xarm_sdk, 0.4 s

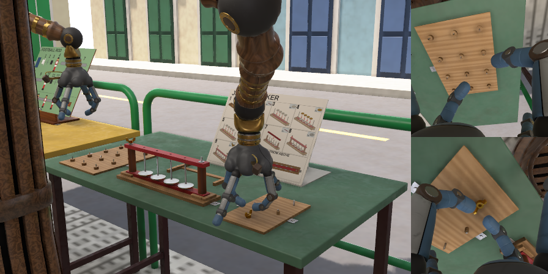R 391 -425 28, 0 0 -100, -3 100 0, 24, tips 0 -22 163, 137 0 165, 0 22 162, -146 0 157. L 423 412 182, 0 0 -100, -57 82 0, 55, tips 0 38 168, 146 0 157, 0 -37 168, -146 0 157. Base. Camera -557 -1135 520, 72 65 -24, 67 -74 -2
right.set_servo_cartesian([390.8, -425.1, 27.9, -180.0, -0.1, -178.0])
right.set_gripper_position(103)
right.move_thumb(0.0, -21.7, 163.1)
right.move_index(137.0, 0.1, 165.2)
right.move_middle(0.0, 21.5, 162.4)
right.move_ring(-145.9, -0.1, 157.3)
left.set_servo_cartesian([423.4, 412.2, 181.7, 180.0, 0.0, -145.3])
left.set_gripper_position(240)
left.move_thumb(0.0, 37.7, 168.1)
left.move_index(146.3, 0.2, 157.1)
left.move_middle(0.0, -37.1, 167.8)
left.move_ring(-145.6, 0.2, 157.5)
base.move(0.0, 0.0, 0.0)

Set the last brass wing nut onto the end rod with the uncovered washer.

right.set_servo_cartesian([390.9, -423.9, 1.4, -180.0, 0.0, -178.0])
right.set_gripper_position(102)
right.move_thumb(0.0, -21.8, 163.1)
right.move_index(142.3, 0.1, 160.4)
right.move_middle(0.4, 21.7, 162.4)
right.move_ring(-145.6, -0.1, 157.5)
left.set_gripper_position(242)
left.move_thumb(0.0, 37.5, 168.3)
left.move_index(146.6, 0.2, 156.7)
left.move_middle(0.0, -37.4, 167.9)
left.move_ring(-145.6, 0.2, 157.4)
base.move(0.0, -0.1, 0.0)
